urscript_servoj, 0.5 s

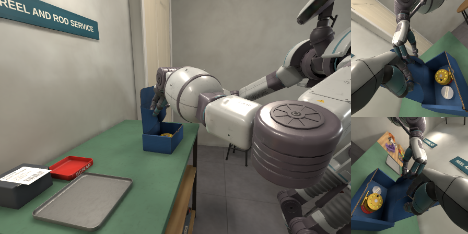R joints 78 35 -39 105 65 -59 -30, 808 -47 1010, 47 16 -87, 28 91 31, 27, tips 21 32 154, 30 79 155, 5 79 154. L joints 93 47 -62 105 74 -43 -25, 807 73 1010, 46 -16 -87, -28 91 -31, 1, tips 23 -44 150, 29 -64 151, 6 -67 151. Torso joints 424. Base. Camera 518 856 1211, 23 -94 -27, -97 -23 -1
servoj([1.3535, 0.6086, -0.6839, 1.8319, 1.1291, -1.0337, -0.5256]) # right
rq_move(198) # right
set_thumb([0.021, 0.032, 0.154]) # right
set_index([0.030, 0.079, 0.155]) # right
set_middle([0.005, 0.079, 0.154]) # right
servoj([1.6155, 0.8214, -1.0757, 1.8339, 1.2952, -0.7554, -0.4302]) # left
rq_move(252) # left
set_thumb([0.023, -0.044, 0.150]) # left
set_index([0.029, -0.064, 0.151]) # left
set_middle([0.006, -0.067, 0.151]) # left
set_torso([0.424])
set_base([0.000, 0.000, 0.0000])

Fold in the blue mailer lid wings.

servoj([1.3545, 0.6494, -0.6613, 1.7898, 1.2592, -1.0298, -0.6572]) # right
rq_move(179) # right
set_thumb([0.022, 0.030, 0.153]) # right
set_index([0.030, 0.084, 0.155]) # right
set_middle([0.005, 0.084, 0.155]) # right
servoj([1.6109, 0.8134, -1.0211, 1.6785, 1.6827, -0.8329, -0.9115]) # left
rq_move(255) # left
set_thumb([0.022, -0.046, 0.149]) # left
set_index([0.030, -0.062, 0.151]) # left
set_middle([0.006, -0.066, 0.150]) # left
